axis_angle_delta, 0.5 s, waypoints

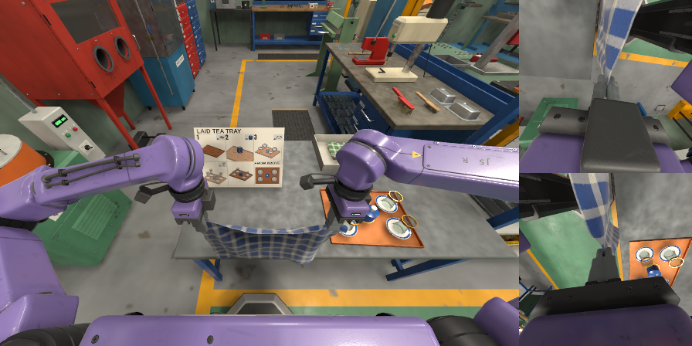R 310 -185 1122, -17 0 -99, 99 0 -17, 3. L 310 147 1116, -17 0 -99, -99 0 17, 6. Base. Head 0 50. Camera 127 0 1542, 64 0 -77, 0 -100 0

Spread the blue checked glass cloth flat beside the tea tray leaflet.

right position: -3.9 0.0 -8.0; rotation: 0.00 1.00 0.00 1.8; gripper: 0.5
left position: -3.9 0.0 -8.1; rotation: 0.02 0.99 -0.12 1.8; gripper: 0.0
base: 0.0 0.0 0.0
head: 0.3 0.0
